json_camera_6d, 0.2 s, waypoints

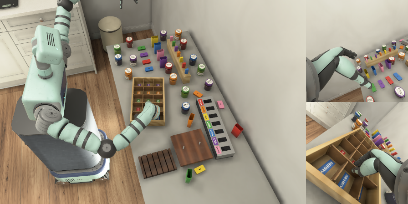R -32 59 1492, -6 53 84, -1 -85 53, 0, tips 11 35 104, 18 44 106, 1 44 105. L -147 -589 1534, 25 80 55, -93 36 -10, 81, tips 13 10 103, 18 -89 104, 3 -90 105. Base. Camera 2158, 0 -57 -82
{"right": {"position": [-0.032, 0.059, 1.492], "rotation": [-0.998, -0.026, -0.059, -0.009, -0.846, 0.533], "gripper": 0.000, "thumb": [0.011, 0.035, 0.104], "index": [0.018, 0.044, 0.106], "middle": [0.001, 0.044, 0.105]}, "left": {"position": [-0.147, -0.589, 1.534], "rotation": [0.280, 0.479, -0.832, -0.926, 0.364, -0.103], "gripper": 0.081, "thumb": [0.013, 0.010, 0.103], "index": [0.018, -0.089, 0.104], "middle": [0.003, -0.090, 0.105]}, "base": [0.000, 0.000, 0.000]}

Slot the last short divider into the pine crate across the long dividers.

{"right": {"position": [-0.032, 0.059, 1.493], "rotation": [-0.998, -0.026, -0.062, -0.012, -0.845, 0.534], "gripper": 0.000, "thumb": [0.018, 0.072, 0.078], "index": [0.014, 0.015, 0.088], "middle": [0.004, 0.033, 0.099]}, "left": {"position": [-0.091, -0.571, 1.589], "rotation": [0.320, 0.328, -0.889, -0.904, 0.385, -0.184], "gripper": 0.081, "thumb": [0.013, 0.010, 0.103], "index": [0.018, -0.089, 0.104], "middle": [0.003, -0.090, 0.105]}, "base": [0.000, 0.000, 0.000]}
